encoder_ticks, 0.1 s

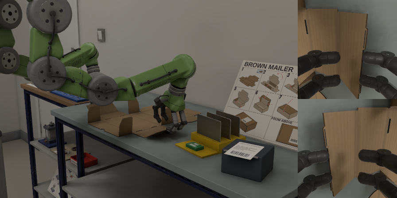R joints 15 -6 62 50 147 142 26, 512 -223 43, 1 36 -93, 0 93 36, 37, tips 18 -31 130, 18 22 129, -18 22 129, -18 -30 130. L joints 15 -6 63 49 77 -141 -44, 513 221 44, 0 -37 -93, 0 93 -37, 27, tips 18 26 128, 18 -17 126, -18 -17 126, -18 25 127. Torso joints 755. Base. Camera -387 -1193 462, 63 74 -23, 76 -64 -1
2222,1978,2753,2618,3718,3661,2348,37,18,-31,130,18,22,129,-18,22,129,-18,-30,130,2219,1975,2768,2601,2924,441,1553,27,18,26,128,18,-17,126,-18,-17,126,-18,25,127,755,0,0,2048

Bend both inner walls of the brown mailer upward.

2237,1989,2751,2607,3768,3701,2334,35,18,-28,130,18,23,129,-18,23,129,-18,-24,128,2233,1975,2797,2558,3009,431,1570,35,18,27,130,18,-23,129,-18,-23,129,-18,24,129,754,0,0,2048
